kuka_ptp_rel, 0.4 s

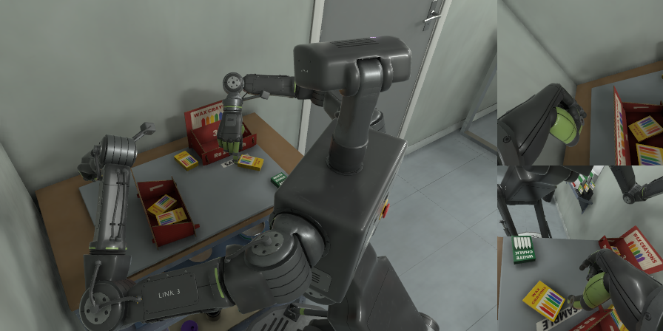R joints 68 53 -68 89 115 -91 -76, 422 -232 97, -9 -2 -100, -38 92 2, 39, tips 15 10 125, 14 83 125, 6 44 74, -10 40 66, -22 39 60. L joints 64 36 -43 108 45 -91 47, 558 150 228, 13 -13 -98, -99 5 -14, 0, tips 21 -44 80, 17 -47 124, 6 -44 74, -10 -40 66, -22 -38 60. Torso joints 404. Base. Camera -108 555 902, 39 -63 -67, -85 -53 0

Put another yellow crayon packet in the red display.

R: PTP_REL {A1 -2.20, A2 5.56, A3 1.10, A4 -1.11, A5 0.36, A6 -0.04, A7 -0.58}
L: PTP_REL {A1 0.00, A2 -0.01, A3 -0.01, A4 -0.09, A5 0.00, A6 0.06, A7 -0.05}
